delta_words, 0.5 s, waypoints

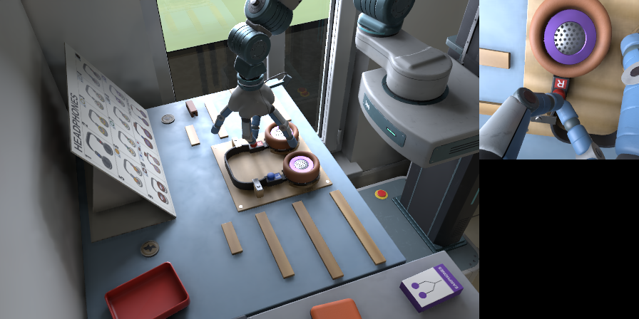R -5 719 817, 0 100 0, -31 0 -95, 0, tips 0 -5 156, 103 0 153, 0 8 157, -102 0 154. Camera 768, -4 70 71, 100 5 0

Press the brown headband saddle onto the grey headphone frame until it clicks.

R up 26 away 1 tipaway 0t500511494i493500503m500481488r506500503
